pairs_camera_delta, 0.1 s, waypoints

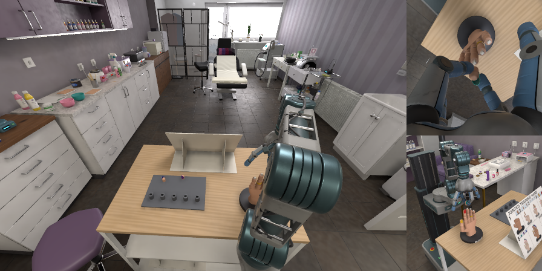R 278 120 629, 0 80 59, 10 -59 80, 12, tips 0 -14 156, 97 0 156, 0 16 157, -97 0 156. Base. Camera 752, 0 -81 -59

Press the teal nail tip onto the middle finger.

position x=+0 y=+0 z=+1 rotation rx=+0.0 ry=-0.1 rz=-0.2 grip=-11 thumb thumb_x=+0 thumb_y=+10 thumb_z=-5 index index_x=-3 index_y=+0 index_z=+1 middle middle_x=+0 middle_y=-20 middle_z=-12 ring ring_x=+3 ring_y=+0 ring_z=+1 | base forward=+0 left=+0 turn_left=+0.0
